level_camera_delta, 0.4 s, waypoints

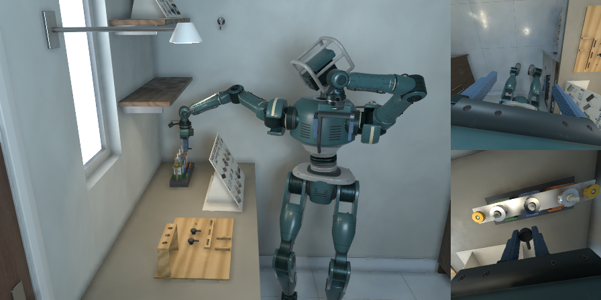R -228 701 1997, 0 100 0, 4 0 100, 24. L 388 422 1324, 0 100 0, -95 0 32, 110. Base. Camera 1683, 0 34 94, 100 1 0

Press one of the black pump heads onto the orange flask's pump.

R500499499499501501476 L500501499500500500500 B434480501
